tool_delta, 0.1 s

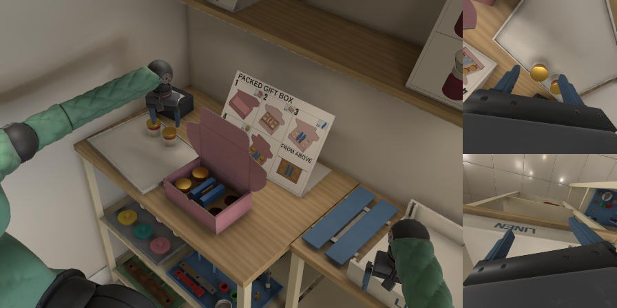R 400 1089 744, 0 100 0, -94 0 35, 110. L -230 1082 1449, 1 100 6, -98 0 22, 77. Base. Camera 1225, 0 65 76, 100 0 0

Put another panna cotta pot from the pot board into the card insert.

R500500500500500500500 L467507511500505502500
